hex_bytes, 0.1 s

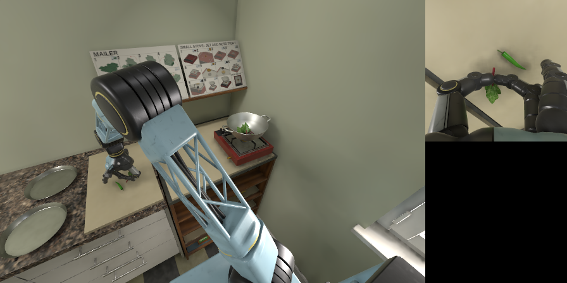R -440 667 523, -7 100 0, -99 -7 12, 0, tips 0 -16 158, 30 100 175, 0 4 158, -30 101 174. Camera 725, 0 63 78, 100 0 0

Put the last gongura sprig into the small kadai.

7FC7F97F3800800800FFF8008008008008008008008008008007EA80B
